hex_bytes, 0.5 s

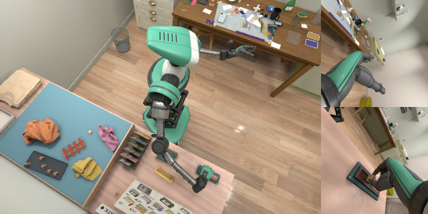R 313 1341 90, 33 94 -5, 41 -9 91, 4, tips 16 34 124, 16 60 125, 7 45 63, -10 43 56, -22 42 51. L 688 1061 926, 90 -18 -40, -44 -27 -86, 96, tips 15 12 123, 21 -106 124, 4 -106 125, -13 -107 122, -28 -104 102. Base. Camera 1390, -1 91 41, 100 1 0

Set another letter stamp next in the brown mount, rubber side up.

8097F08537E98197EAFFF800800800800800800800800800800800800800800800800800800800800800000800800800800800800800800800800800800800800800800800800
